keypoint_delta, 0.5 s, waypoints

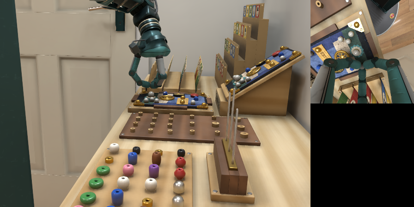R -7 214 925, 0 100 -1, -50 1 87, 8, tips 0 -12 136, 10 6 136, -11 6 136. Base. Camera 248, 0 27 96, 100 -2 0

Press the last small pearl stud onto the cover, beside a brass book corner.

R499509512498501509504500495t500502499i496498497m503498498 B500500500
